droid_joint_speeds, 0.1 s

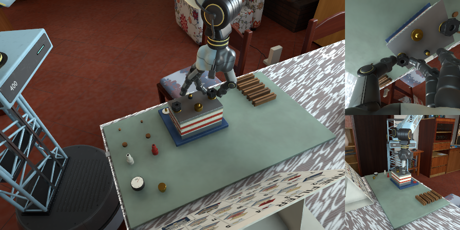R joints -31 57 -49 90 49 60 163, 787 11 164, -5 2 -100, -96 27 6, 28, tips 0 -26 175, 30 94 176, 0 25 178, -30 95 176. Torso joints 547. Base. Camera 719 -607 709, -9 68 -73, 100 3 -9

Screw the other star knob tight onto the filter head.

[0.09, -0.06, 0.19, -0.07, -0.31, -0.01, -0.91, 0.81, 0.000, -0.022, 0.000, 0.000, 0.000, 0.000, 0.000, 0.022, -0.003, 0.000, 0.000, 0.000, 0.000, 0.000, 0.000, 0.00]
